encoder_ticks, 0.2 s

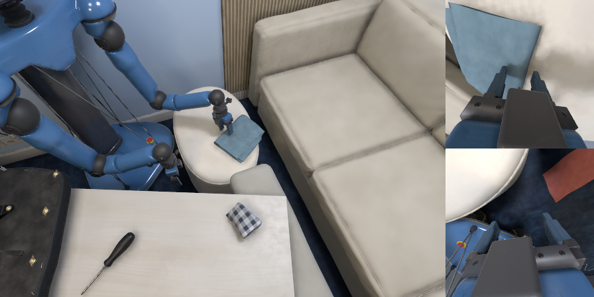R joints -29 6 107 0 -110 -11, 430 -24 444, 6 3 -100, 63 -77 2, 94. L joints 15 10 101 6 -100 -115, 526 312 441, 21 -5 -98, -96 19 -22, 53. Torso joints 265. Camera 873 -328 1497, -26 43 -86, 89 45 -4
1720,2121,3269,2046,800,1927,94,2219,2167,3193,2114,913,740,53,265

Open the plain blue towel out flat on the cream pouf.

1720,2121,3268,2046,800,1927,94,2219,2161,3173,2115,941,737,48,265
